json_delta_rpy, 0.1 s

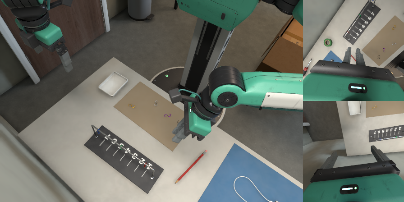R 649 -243 306, 0 0 -100, 0 100 0, 110. L 611 164 222, 35 -23 -91, -86 -45 -22, 16. Camera 873 218 798, -46 -26 -85, -56 83 5

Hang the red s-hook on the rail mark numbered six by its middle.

{"left": {"position": {"x": 0.7, "y": -2.4, "z": -5.4}, "rotation": {"roll": -1.1, "pitch": 0.1, "yaw": 3.7}}}
